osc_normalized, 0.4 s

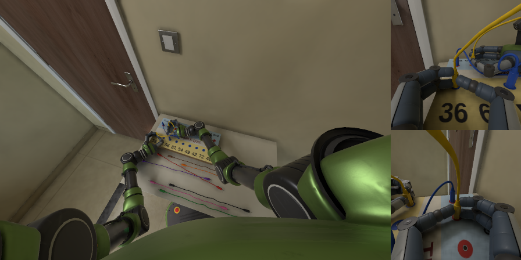R 644 62 53, 68 72 -13, 73 -67 13, 4, tips 0 -9 127, 12 13 130, -12 12 130. L 591 136 54, 87 -49 -2, -48 -86 -13, 2, tips 0 9 125, 12 -11 130, -12 -11 130. Base. Camera 94 -15 806, 53 -12 -84, -22 -98 0

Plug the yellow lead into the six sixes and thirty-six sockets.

[0.002, -0.002, 0.065, 0.000, 0.000, 0.000, 0.87, 0.000, -0.125, 0.074, 0.000, 0.094, 0.042, 0.000, 0.094, 0.049, 0.003, 0.004, 0.066, 0.000, 0.000, 0.000, 0.88, 0.000, 0.110, 0.075, 0.000, -0.104, 0.052, 0.000, -0.098, 0.046, 0.000, 0.000, 0.000]
